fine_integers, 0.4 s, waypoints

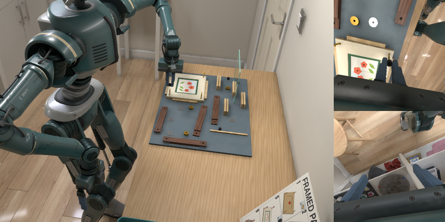R 222 -352 16, 0 -1 -100, 1 100 -1, 110. L 278 297 92, 0 -1 -100, -98 -19 0, 13. Base. Camera 693 -1023 1003, -24 75 -61, 94 33 4
22219,-35246,1581,120,31415,-114,11000,27759,29730,9223,24193,-19916,131,1265,0,0,0

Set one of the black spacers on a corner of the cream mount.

22246,-35230,1582,119,31416,-115,11000,27865,29815,8272,24104,-19686,535,0,-17,7,1
